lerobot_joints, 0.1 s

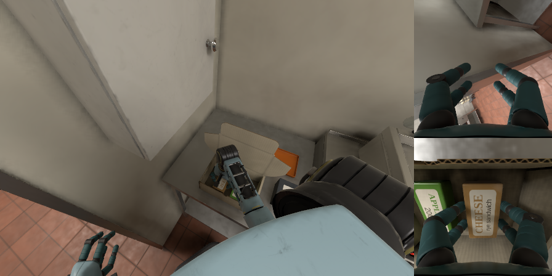R joints -9 -7 11 104 -5 -93 -43, 353 -273 42, 0 0 -100, 86 51 0, 52, tips 19 -34 131, 19 34 131, -19 34 131, -19 -35 131. L joints -23 78 -43 133 -47 -31 96, 332 200 156, 72 -38 -58, -51 26 -82, 40, tips 19 28 131, 19 -28 131, -19 -28 131, -19 28 131. Torso joints 858. Base. Head -31 50. Camera 117 -39 753, 54 -33 -77, -52 -85 0
{"right_j1.pos": -9.3, "right_j2.pos": -6.8, "right_j3.pos": 11.3, "right_j4.pos": 103.9, "right_j5.pos": -4.8, "right_j6.pos": -93.4, "right_j7.pos": -43.1, "right_grip.pos": 47, "right_thumb_x.pos": 18.6, "right_thumb_y.pos": -34.5, "right_thumb_z.pos": 130.6, "right_index_x.pos": 18.6, "right_index_y.pos": 34.1, "right_index_z.pos": 130.9, "right_middle_x.pos": -18.6, "right_middle_y.pos": 33.8, "right_middle_z.pos": 131.0, "right_ring_x.pos": -18.6, "right_ring_y.pos": -34.7, "right_ring_z.pos": 130.9, "left_j1.pos": -23.4, "left_j2.pos": 77.8, "left_j3.pos": -43.2, "left_j4.pos": 132.5, "left_j5.pos": -47.3, "left_j6.pos": -31.0, "left_j7.pos": 95.9, "left_grip.pos": 36, "left_thumb_x.pos": 18.6, "left_thumb_y.pos": 28.2, "left_thumb_z.pos": 131.0, "left_index_x.pos": 18.6, "left_index_y.pos": -28.4, "left_index_z.pos": 131.1, "left_middle_x.pos": -18.6, "left_middle_y.pos": -28.4, "left_middle_z.pos": 131.1, "left_ring_x.pos": -18.6, "left_ring_y.pos": 28.4, "left_ring_z.pos": 131.1, "t1.pos": 858.2, "forward.pos": 0.0, "left.pos": 0.0, "turn_left.pos": 0.0, "pan.pos": -31.5, "tilt.pos": 50.5}

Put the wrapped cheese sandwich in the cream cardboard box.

{"right_j1.pos": -9.4, "right_j2.pos": -6.7, "right_j3.pos": 11.4, "right_j4.pos": 103.0, "right_j5.pos": -4.7, "right_j6.pos": -92.2, "right_j7.pos": -43.1, "right_grip.pos": 34, "right_thumb_x.pos": 18.6, "right_thumb_y.pos": -31.5, "right_thumb_z.pos": 130.6, "right_index_x.pos": 18.6, "right_index_y.pos": 29.1, "right_index_z.pos": 130.9, "right_middle_x.pos": -18.6, "right_middle_y.pos": 28.9, "right_middle_z.pos": 131.0, "right_ring_x.pos": -18.6, "right_ring_y.pos": -29.7, "right_ring_z.pos": 130.9, "left_j1.pos": -23.4, "left_j2.pos": 77.7, "left_j3.pos": -43.2, "left_j4.pos": 132.5, "left_j5.pos": -47.4, "left_j6.pos": -31.0, "left_j7.pos": 95.9, "left_grip.pos": 36, "left_thumb_x.pos": 18.6, "left_thumb_y.pos": 28.1, "left_thumb_z.pos": 130.6, "left_index_x.pos": 18.6, "left_index_y.pos": -28.5, "left_index_z.pos": 130.8, "left_middle_x.pos": -18.6, "left_middle_y.pos": -28.5, "left_middle_z.pos": 130.8, "left_ring_x.pos": -18.6, "left_ring_y.pos": 28.5, "left_ring_z.pos": 130.8, "t1.pos": 858.3, "forward.pos": 0.0, "left.pos": 0.0, "turn_left.pos": 0.0, "pan.pos": -31.4, "tilt.pos": 50.4}
